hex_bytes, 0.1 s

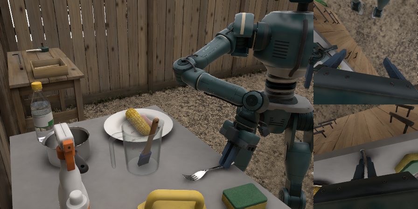R 220 487 647, -37 91 -20, 48 1 -88, 10. L 515 252 704, 0 100 0, 96 0 -28, 110. Camera 502, 0 41 91, 100 -1 0

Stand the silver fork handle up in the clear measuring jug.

800800800800800800FF9800800800800800800000
